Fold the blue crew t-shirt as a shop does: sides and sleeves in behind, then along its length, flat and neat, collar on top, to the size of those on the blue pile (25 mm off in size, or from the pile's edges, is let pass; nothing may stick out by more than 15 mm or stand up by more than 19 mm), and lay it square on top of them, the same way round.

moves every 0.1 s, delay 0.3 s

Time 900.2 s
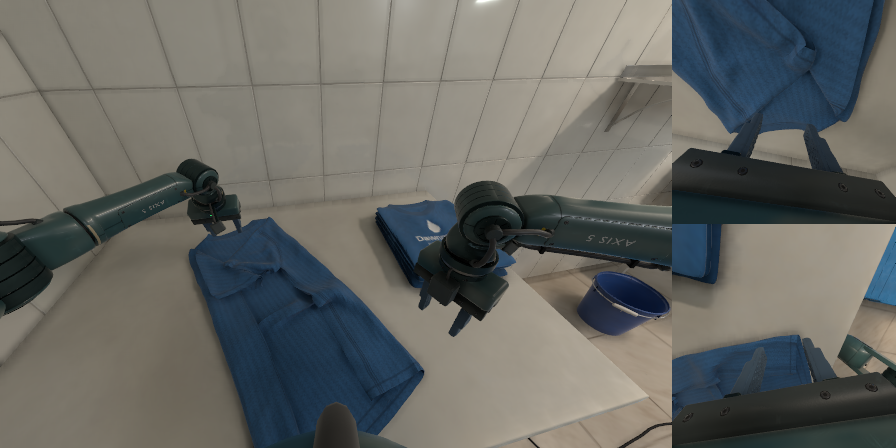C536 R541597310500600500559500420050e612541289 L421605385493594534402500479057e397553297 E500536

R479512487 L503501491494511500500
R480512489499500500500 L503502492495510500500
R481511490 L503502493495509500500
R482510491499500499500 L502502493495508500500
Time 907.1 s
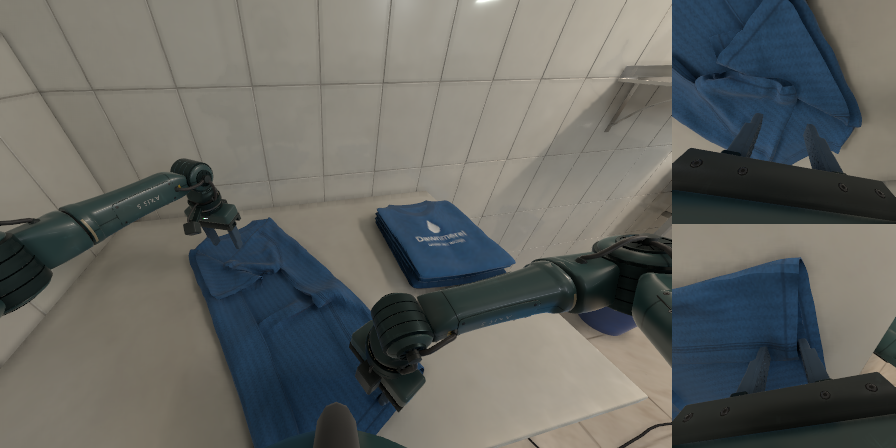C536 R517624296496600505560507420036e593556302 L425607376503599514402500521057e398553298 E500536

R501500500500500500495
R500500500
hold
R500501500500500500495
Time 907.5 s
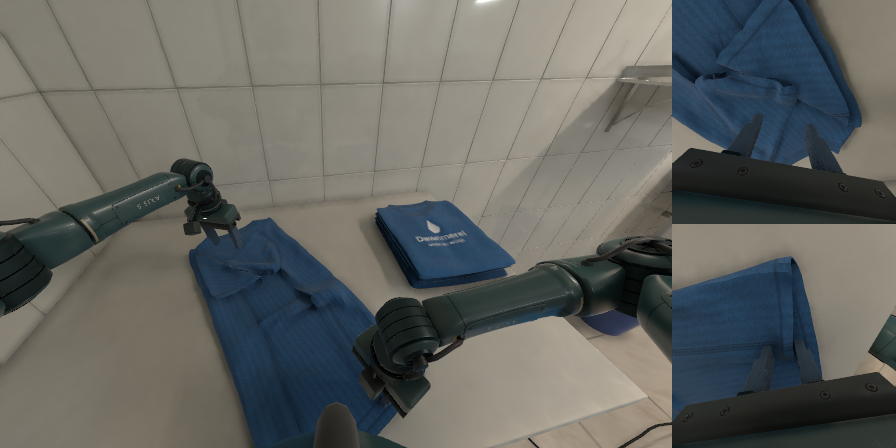C536 R518624295496600505560507420026e593557302 L425607376503599514402500521057e398553298 E500536

R501501499
R502500497500500500495
R504500495
R504501495500500500495
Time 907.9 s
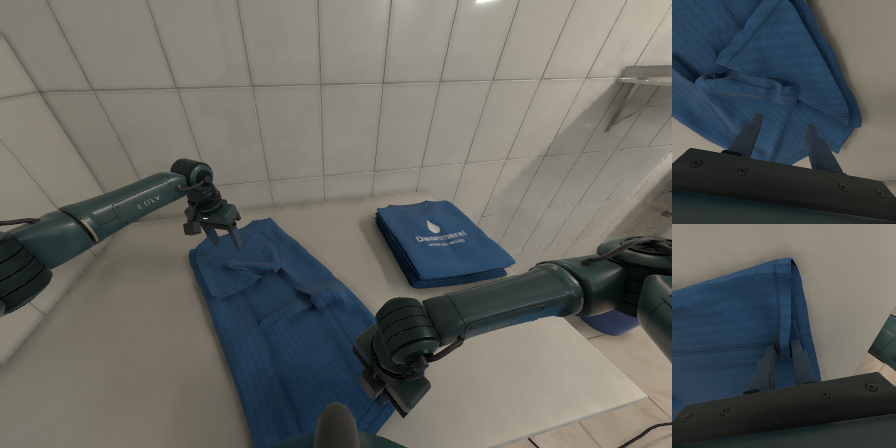C536 R518624295496600505560507420020e594557301 L425607376503599514402500521057e398553298 E500536

R503501497
R501500499500500500497
hold
R500501499500500500497
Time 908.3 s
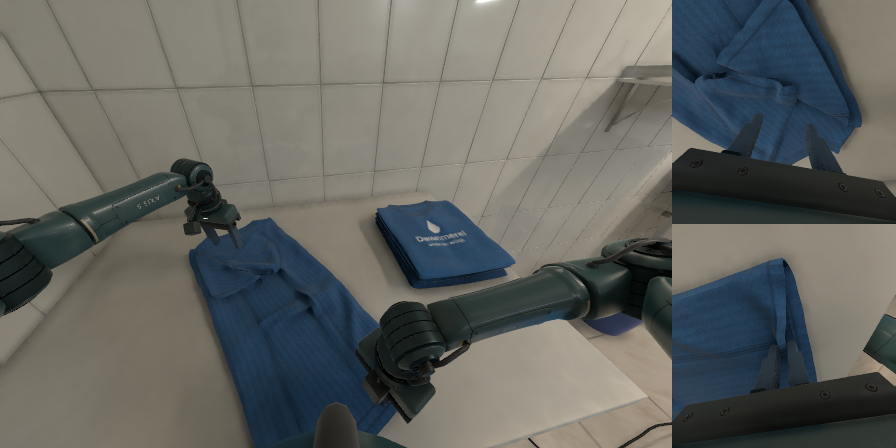C536 R520624293496600506560507420011e595557301 L425607376503599514402500521057e398553298 E500536

hold
hold
hold
R500498499
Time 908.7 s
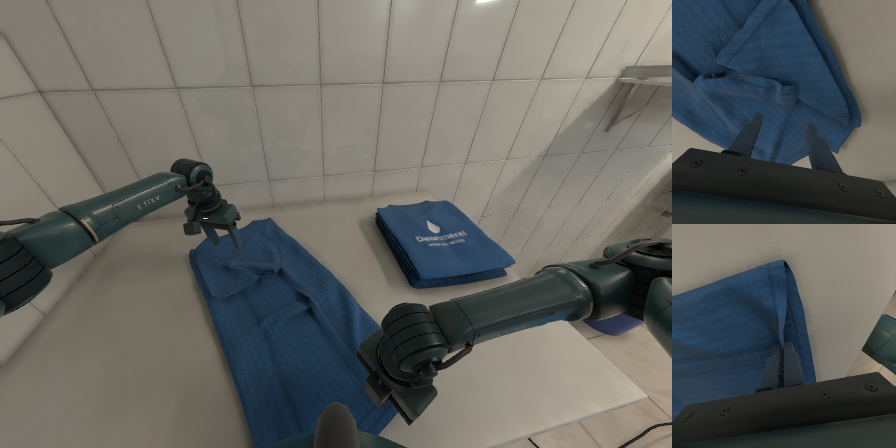C536 R520624293496600506560507420003e595557301 L425607376503599514402500521057e398553298 E500536

R500496499
R500494498
R500492498
R499491498
R499491498
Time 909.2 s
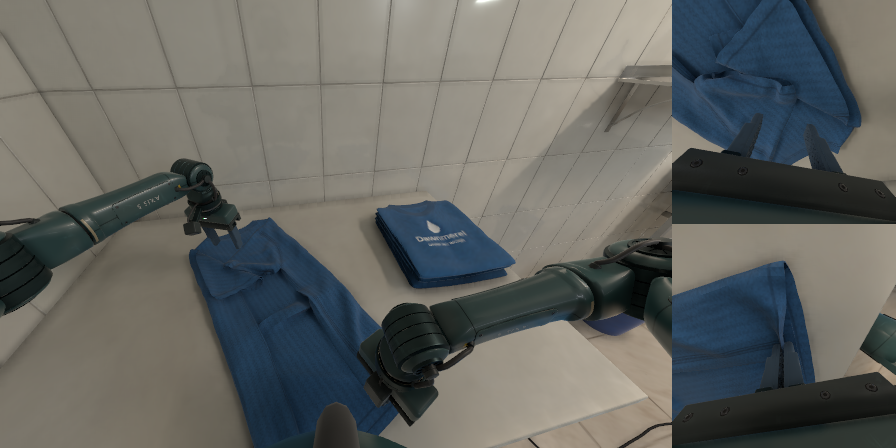C536 R520623292496600506560507420003e595556301 L425607376503599514402500521057e398553298 E500536

R500492498
R500494498
hold
hold
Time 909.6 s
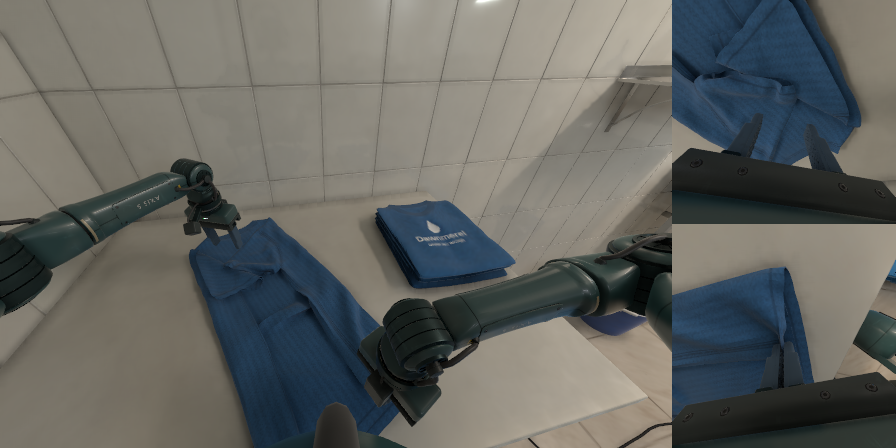C536 R520619292496600506560507420003e595554301 L425607376503599514402500521057e398553298 E500536

hold
R500500500 L500503500500500500495
L501505500
L501508500499500500497
L500509500498500500500
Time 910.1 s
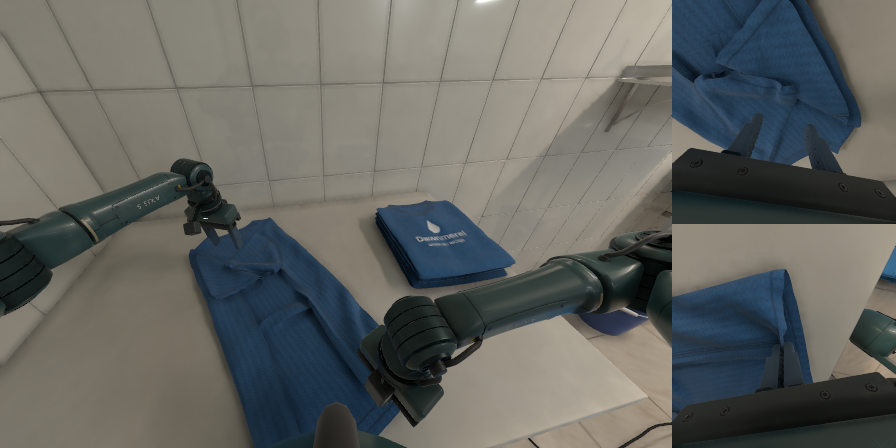C536 R520618291496600506560507420003e595554301 L425607376503599514402500521057e398553298 E500536

L500511499
L500511500499501501500
L500512500498501501500
L501512500
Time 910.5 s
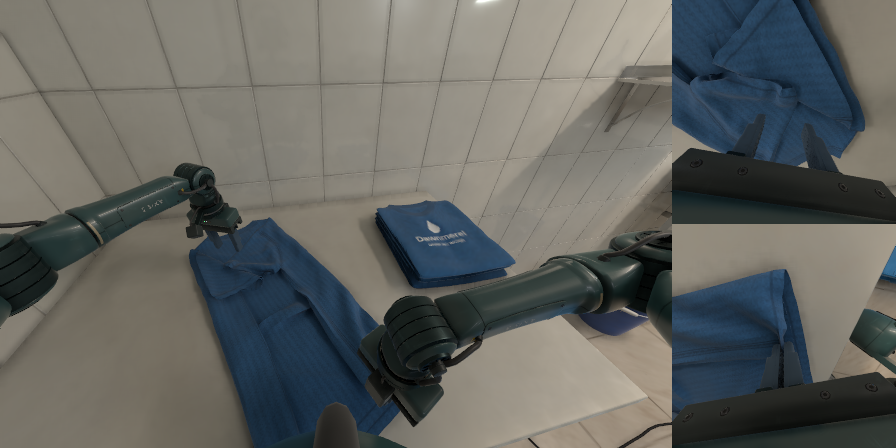C536 R520618291496600506560507420003e595554301 L425611376503599512402501521051e399554298 E500536

L501512500499500500500
L500512500498500501500
L500511500
L501510500499500500500
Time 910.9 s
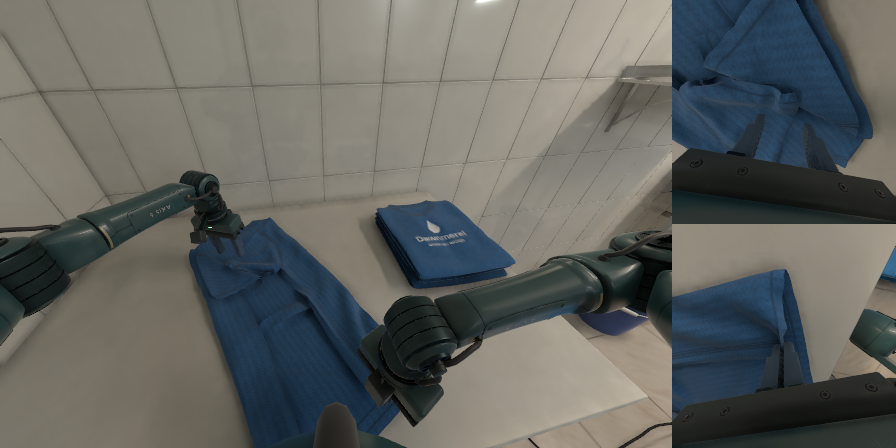C536 R520618291496600506560507420003e595554301 L425616376503600510402500521051e401556299 E500536

L500508500499500500500
L500506500
hold
hold
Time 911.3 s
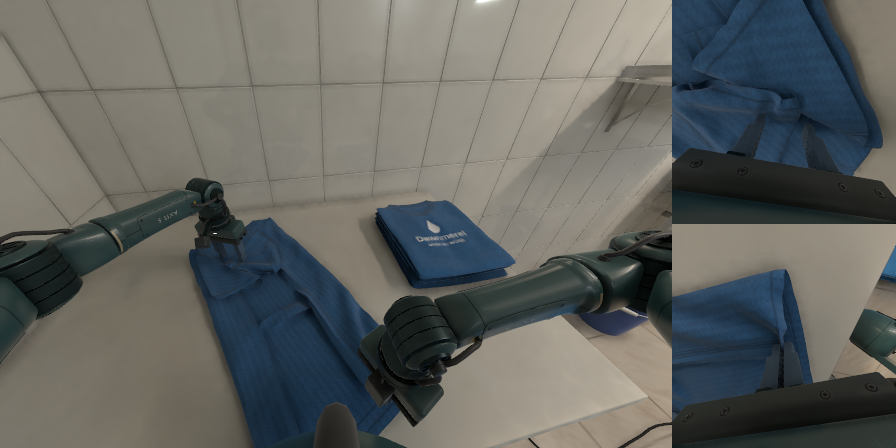C536 R520618291496600506560507420003e595554301 L425621376502600507402500521051e403558300 E500536

hold
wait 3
L500499500
hold
hold
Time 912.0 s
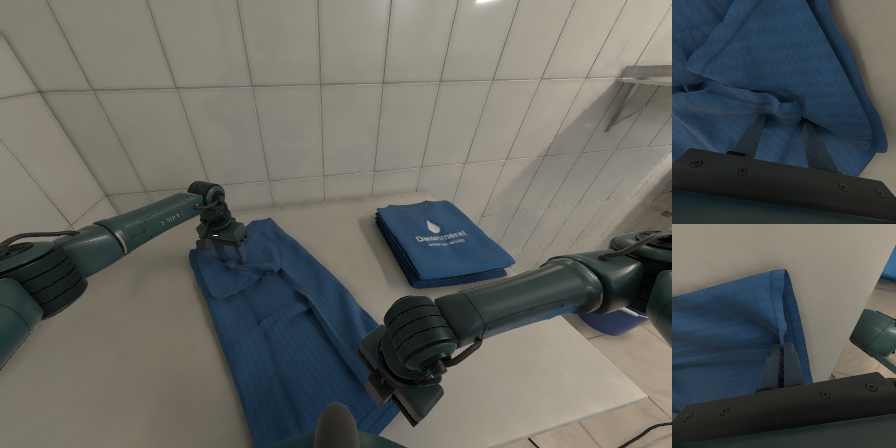C536 R520618291496600506560507420003e595554301 L425622376502600507402500521051e404558300 E500536

hold
L500500500500500500495
L499501500
hold
L500500500500500500497
L500500500500500500495
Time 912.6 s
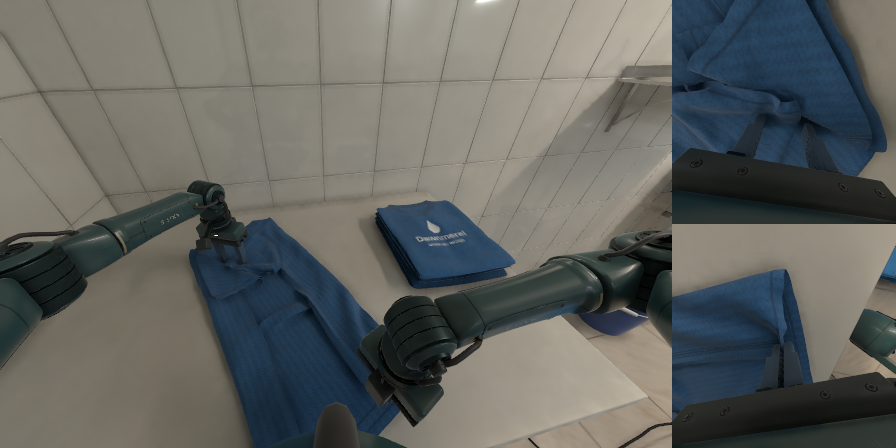C536 R520618291496600506560507420003e595554301 L425622376502600507402500521046e404558300 E500536

L500500500500500500495
L500501501500500500495
L500501501500500500496
L500500500
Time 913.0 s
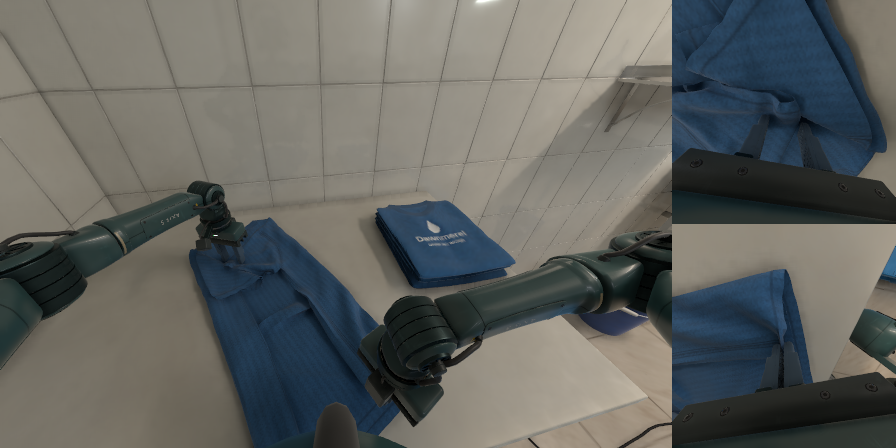C536 R520618291496600506560507420003e595554301 L425622376502600507402500521038e404558300 E500536

hold
hold
L500500500500500500495
hold
L500500500500500500497
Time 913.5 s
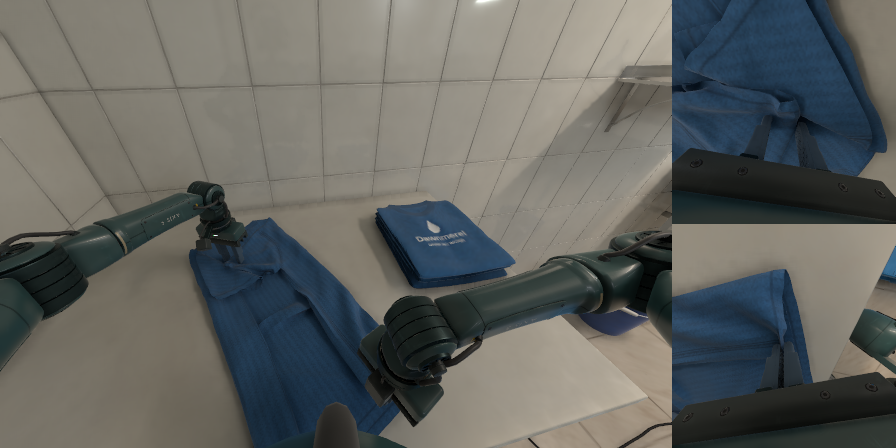C536 R520618291496600506560507420003e595554301 L425622376502600507402500521034e404559300 E500536

hold
hold
hold
L500500500500500500495
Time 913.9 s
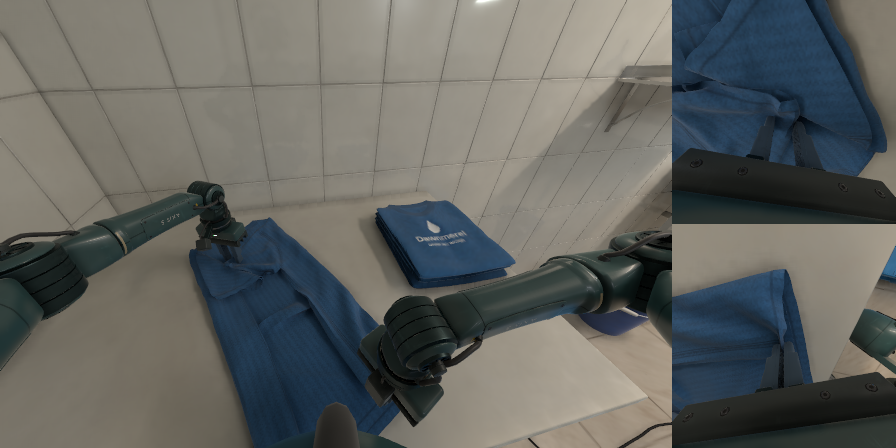C536 R520618291496600506560507420003e595554301 L425622376502600507402500521026e404559300 E500536

hold
L499501501500500500497
hold
hold
hold
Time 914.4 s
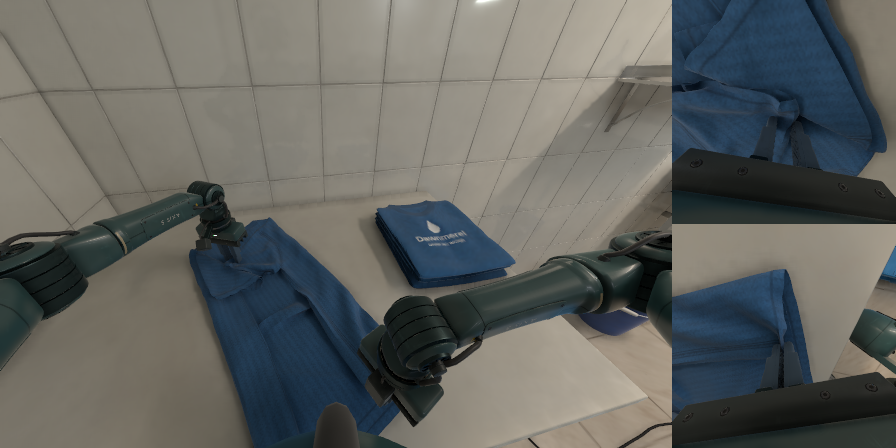C536 R520618291496600506560507420003e595554301 L425622376502600507402500521018e404559300 E500536

L500500500500500500495
hold
L500500500500500500496
hold
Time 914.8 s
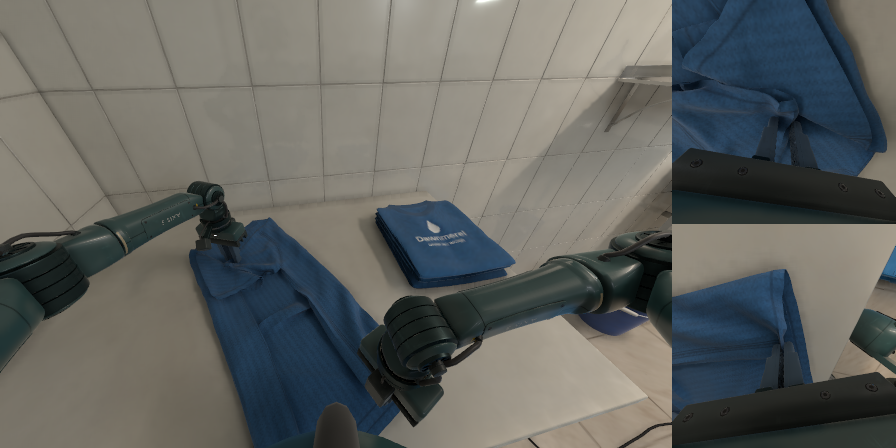C536 R520618291496600506560507420003e595554301 L425622376502600507402500521013e404559301 E500536

L500500500500500500497
hold
hold
hold
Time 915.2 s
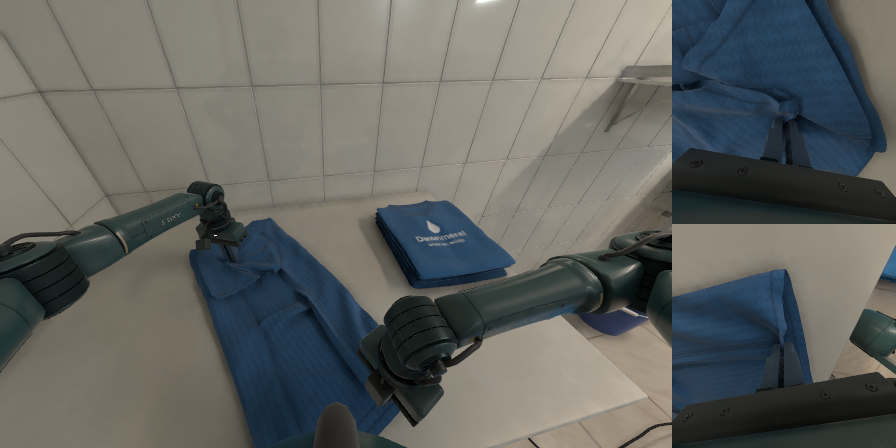C536 R520618291496600506560507420003e595554301 L425622376502600507402500521003e404559301 E500536

hold
L500501500
hold
hold
L499500500
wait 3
R499499499 L500498500
R499498498 L500496500
R498497498 L499495500
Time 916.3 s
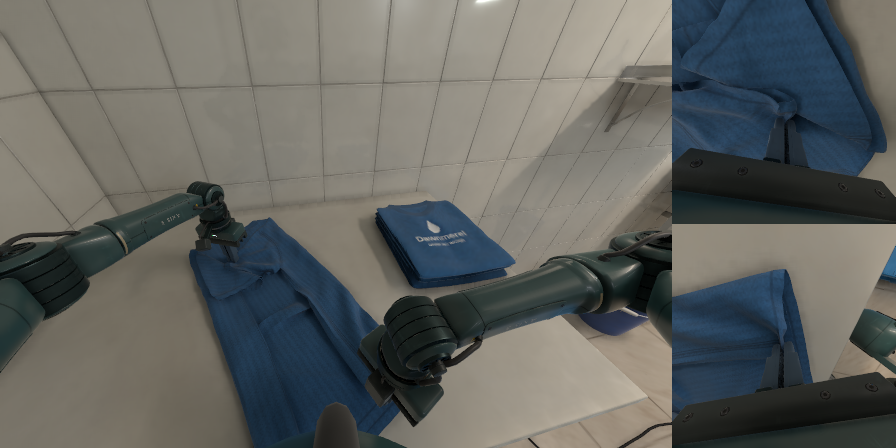C536 R520618291496600506560507420003e595554301 L424622376502600507402500522003e404559300 E500536

R497496497 L498494500
R497496497 L497493501
R496497496 L497493501
R495499496 L496494501
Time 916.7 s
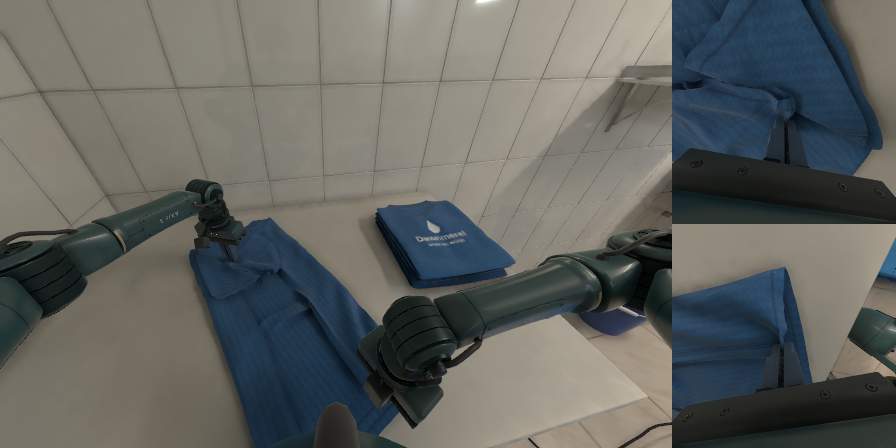C536 R519617290496600506560507420003e594554302 L424620376502600507402500521003e403558300 E500536

R495500495 L496496501
R495500495 L494497501
R495500495e493498504 L493497501
R495500496 L493497501
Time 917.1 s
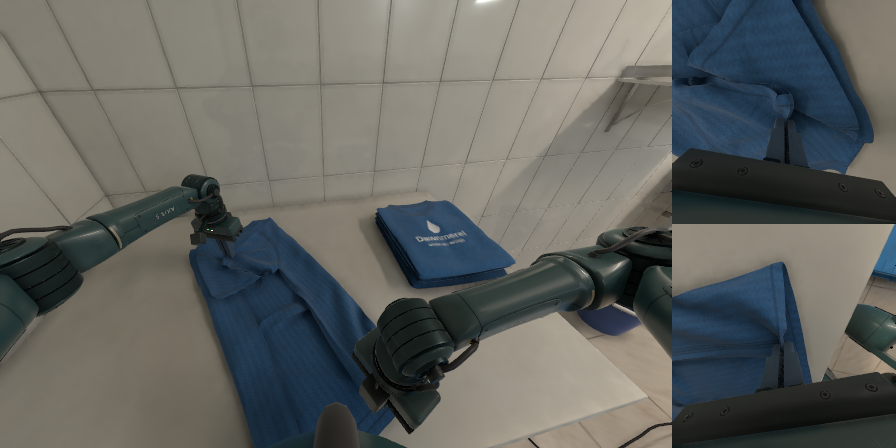C536 R517616288496600506560507420003e591554303 L422618377502600507402500522003e403557300 E500536

R495500496 L493498501
R495500497 L492499502
R495500497 L493499502
R496500497 L495500501
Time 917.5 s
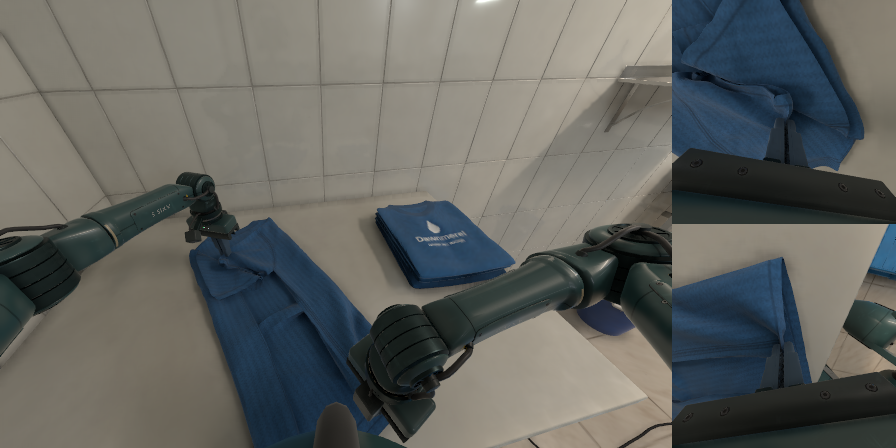C536 R515616287496600506560507420003e588554305 L419617377502600507402500521003e403556300 E500536

R497500498 L495500501
hold
hold
hold
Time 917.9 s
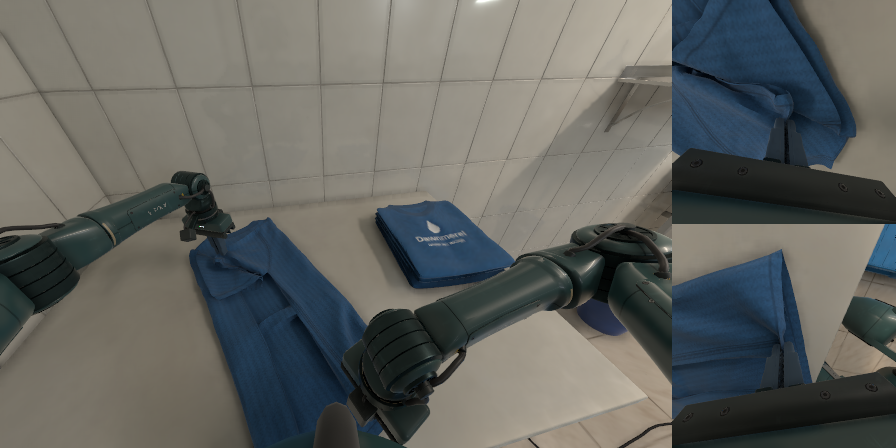C536 R513616285496600506560507420003e586555306 L417616378502600507402500522003e403556300 E500536

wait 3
R500502500 L500502500
R500505499499499499500 L500503500
R500508499 L499504500
R500509499499499499500 L499505500
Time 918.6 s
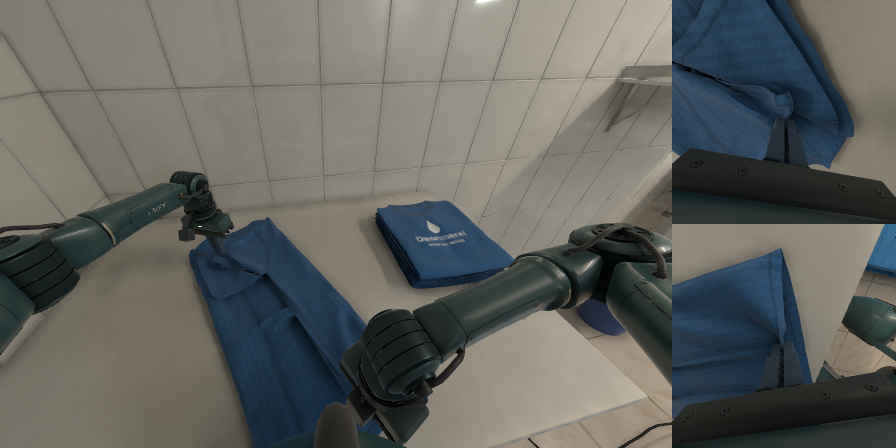C536 R513617286496600506560507420003e586555306 L416617378502600507402500522003e403556300 E500536

R499509499499498499500 L499505500
R499509499 L499505500
R500508499499499500500 L500504500
R500506499499499500511 L500503500500500500512
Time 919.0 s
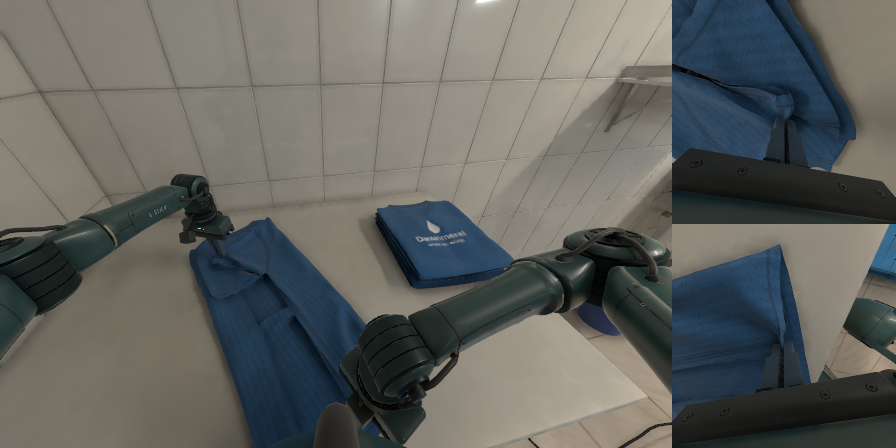C536 R513620285497600504561505421003e585557306 L416619378502600507402500521003e403557300 E500536

R500503499499499499500 L499502500
R501501498499499499513 L498501501500500500518
R502500497498498499500 L496500501
R503500497498498499508 L496499501500500500508
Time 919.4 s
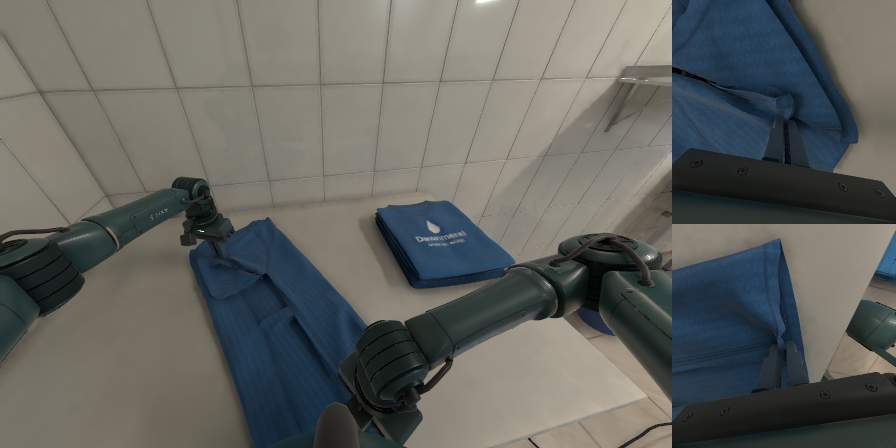C536 R513623285498600503563503422014e584559305 L416620378502600507402500521013e403557300 E500536

R503500497499498499500 L495499501
R503500495498498498500 L495500502
R504500494497497498500 L494499502
R505500493497497497500 L492499502
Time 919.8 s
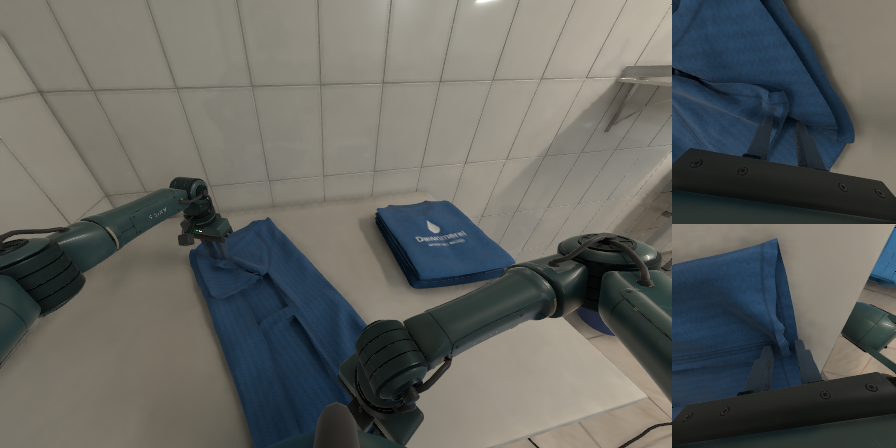C536 R514623283500600500565501424030e585558305 L414620378502600507402500521030e404557301 E500536

R507500491497497496500 L491499503
R507499490496497496500 L490499503
R507499492496498496500 L491498503
R505499494496498497500 L493497502
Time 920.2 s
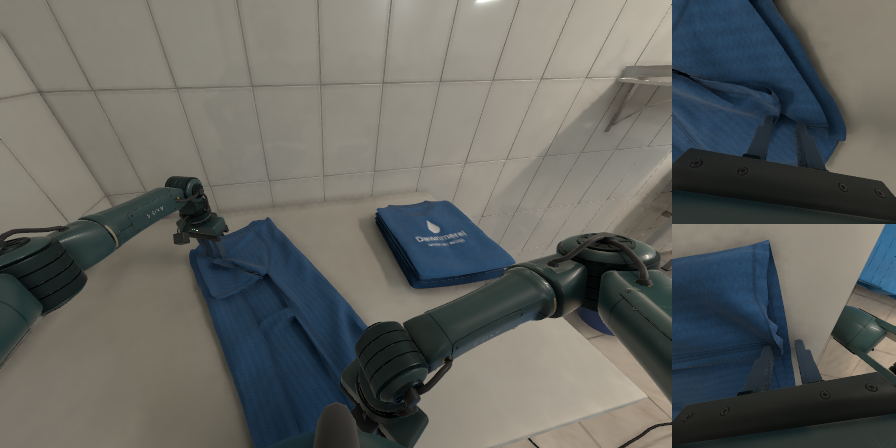C536 R516623280504600496568494427030e584558306 L411620379502600507402500521030e404557301 E500536

R503496497497498497500 L496494501
R502493500497499497500 L497492501
R501489502497500497500 L498489500
R500485503498501498500e497488503 L499487500
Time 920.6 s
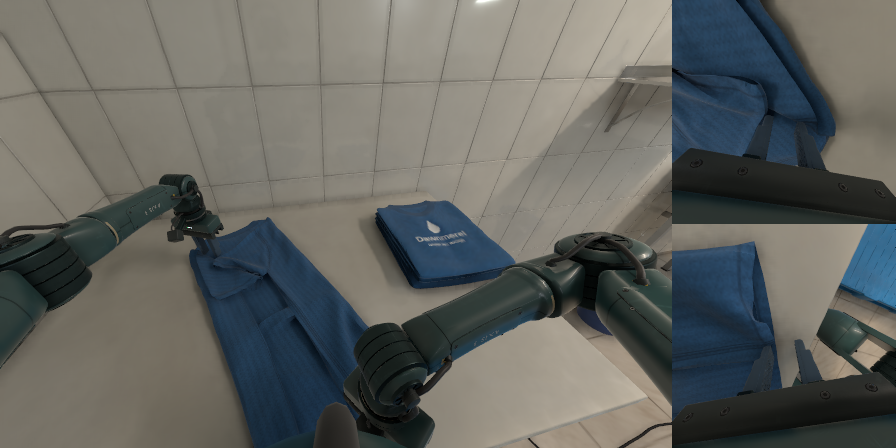C536 R518622277509599490570487430030e583558306 L408618380502600507402500522030e405556302 E500536

R500484504498500498500 L499486500
R500485504498500498500 L500487500
R501487504 L500489500
R500489504499500499500 L500491500
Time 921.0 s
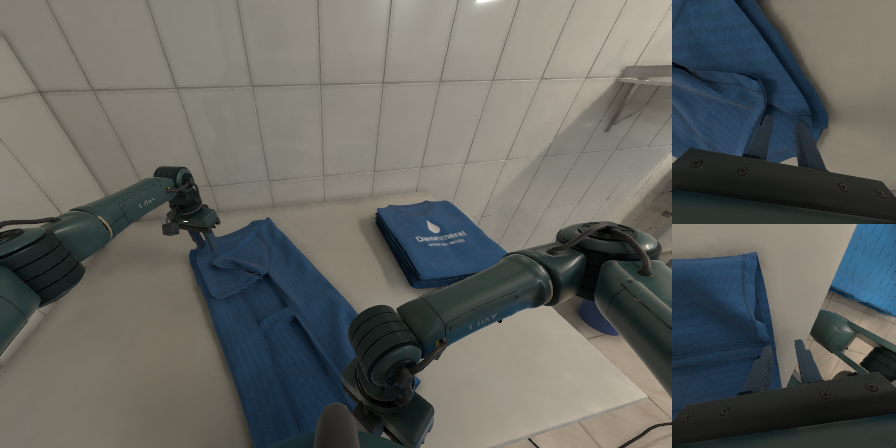C536 R518616279513598487569482430030e582554307 L407613380502600507402500521030e404553302 E500536

R500494502 L500495500
R500498501
L500500500
hold
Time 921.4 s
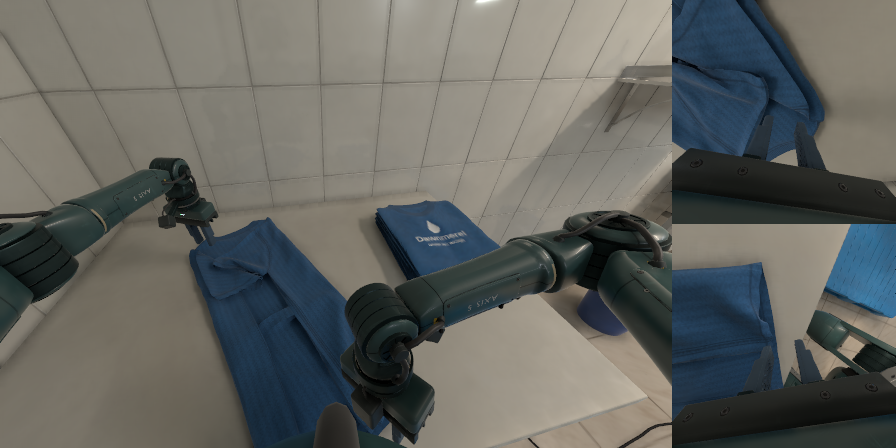C536 R519612280515598485569479431030e582551308 L407609380502600507402500521030e403552301 E500536

L501500500500500500517
L504500499
L509500497
L512500494499501501500
L515500493499502501500
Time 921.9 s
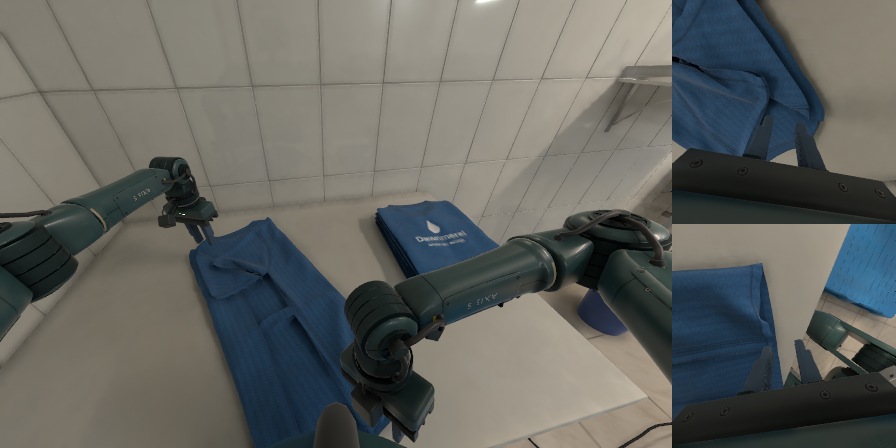C536 R519612280514598485569479431030e582551307 L408609380502600507402500522030e403552301 E500536

L518499493499502500500
L520499493499502500500
L521500492499502500500
L522500491499502500500
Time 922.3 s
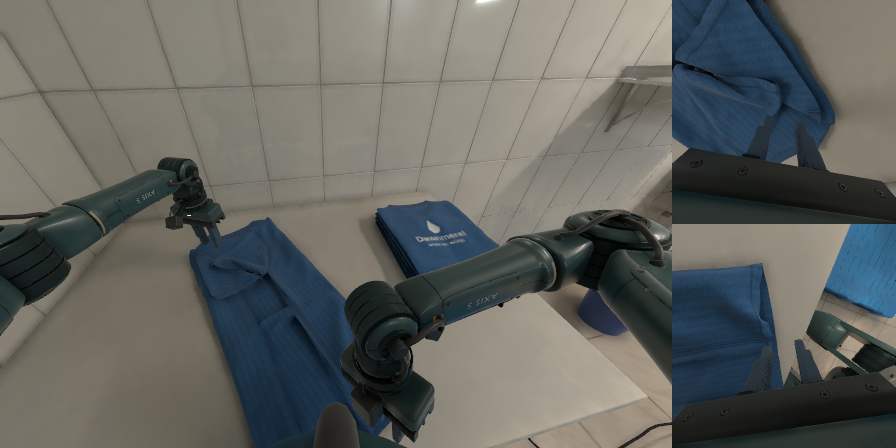C536 R519612280514598485569479431030e582551307 L414609377501600506403500524040e401552300 E500536

L523500490499502500500
L524500490498502500500
L525501490498502500500
L526503489498503500500
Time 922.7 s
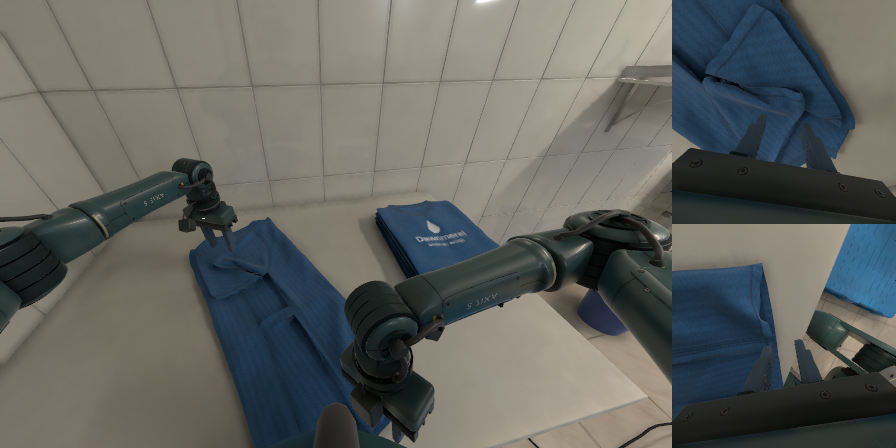C536 R519612280514598485569479431030e582551307 L424609374501600505404500527047e401553300 E500536

L525507489498503501500
L523510490498503501500
L515512493
L506513497499501500500
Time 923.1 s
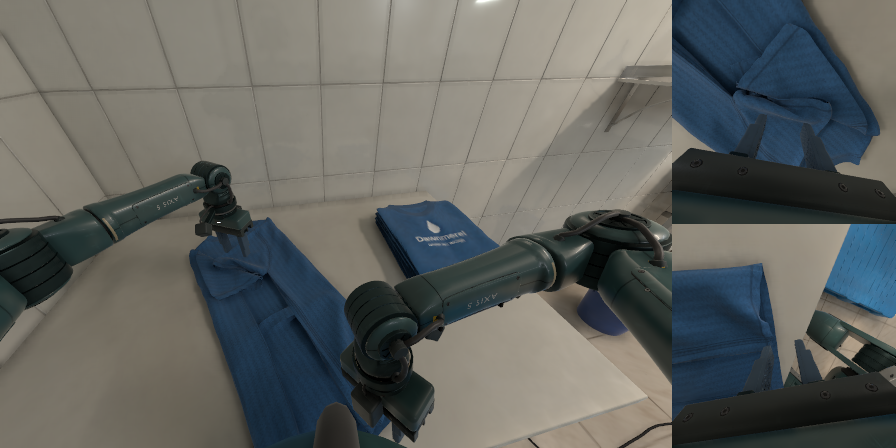C536 R519612280514598485569479431030e582551307 L435610369500600502405499530047e402554301 E500536

L502514499
L501516500
L500515500
L500513500
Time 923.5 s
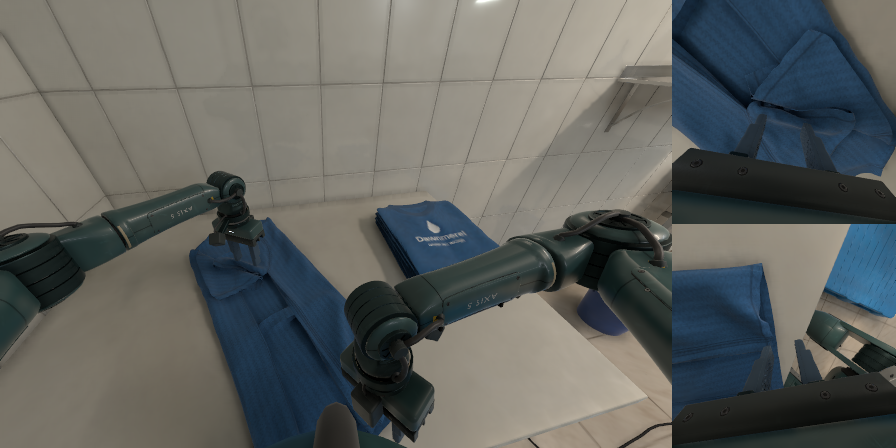C536 R519612280514598485569479431030e582551307 L439616367499600500405500532047e404556301 E500536

L500508500
hold
hold
hold
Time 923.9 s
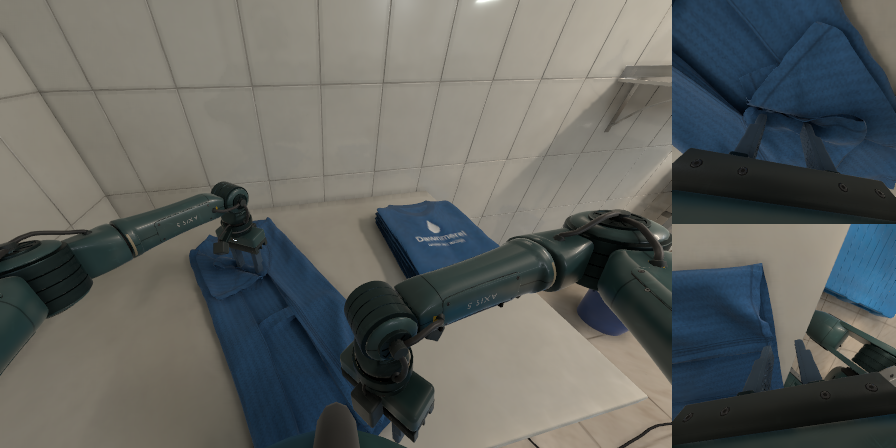C536 R519612280514598485569479431030e582551307 L439621367500600500405500532047e405559301 E500536

hold
L500502500
L500504500
L500504500
L500504500
L500504500
L499504500
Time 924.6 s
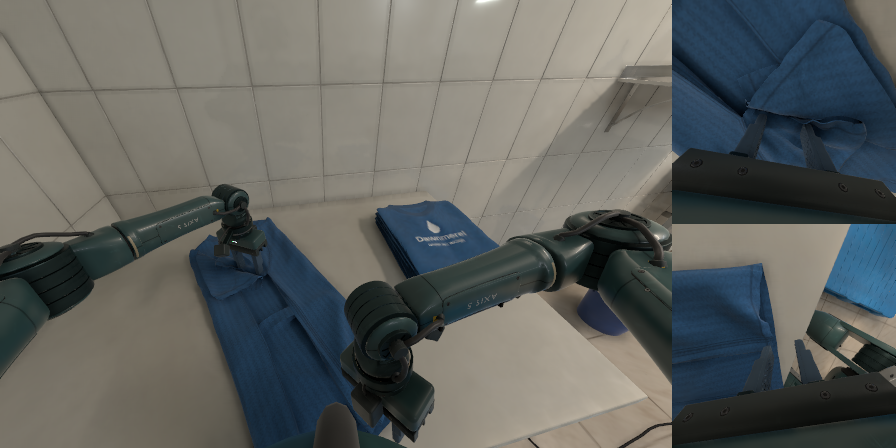C536 R519612280514598485569479431030e582551307 L439622367500600500405500532047e405559301 E500536

hold
L499504500
hold
L500505500
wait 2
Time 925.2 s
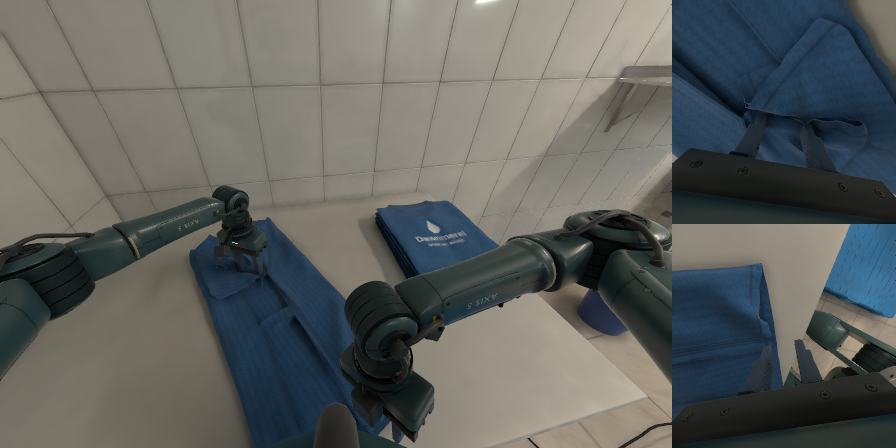C536 R519612280514598485569479431030e582551308 L439623367500600500405500532047e405560301 E500536

R501494504500500500540 L499499500
R502488507 L499492500
R503483509 L500485500
R504481510 L500480500
R505481513 L500479500
R506484515 L500481501500501500500
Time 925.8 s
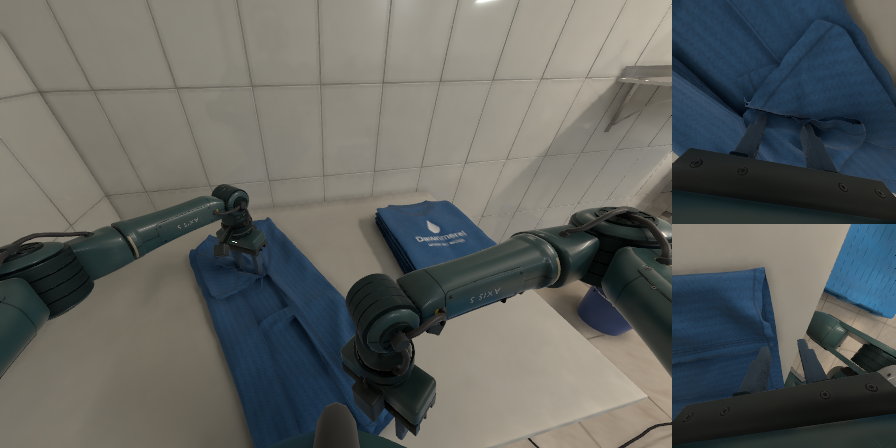C536 R519608282514598485569479431046e584548307 L439621367500600500405500532047e405558301 E500536

R507491518501502500500 L501485500500504499500
R507497520502504500500 L502489499501507499523
R508499523502505501500 L504491498501509499500
R509499525502505502500 L506492497501511499500
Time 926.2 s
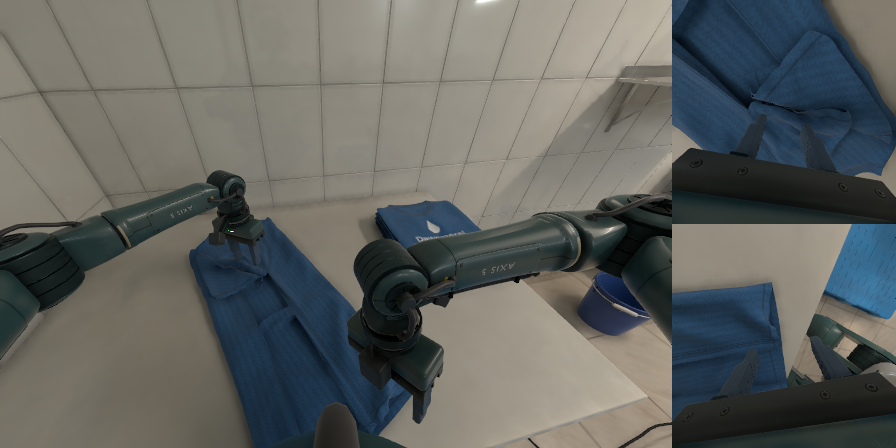C536 R522600288514598485569480430070e588544306 L439612367500600500406500534047e404555301 E500536

R509499527503505502500 L510492495501512499500
R510499528503505501500 L513492492501512499500
R511499530503505501500 L516493490501512499500
R511500532503506501500 L519494489501513499500
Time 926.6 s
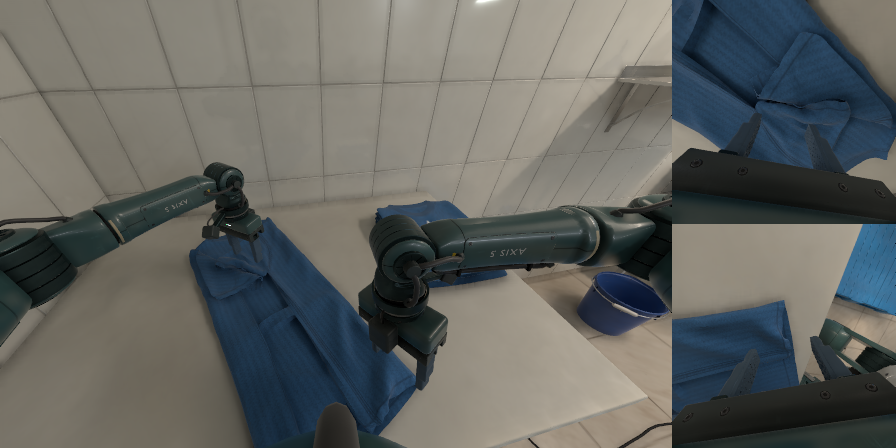C536 R525600298511599487564483425070e594543303 L441608366501600502412500547069e402553301 E500536

R511500533503506502500 L523494487501513499500
R512499534503506502500 L525494485501512499500
R513499535503506501500 L527495483501512498500
R513500536503505501500 L529496482501512498500
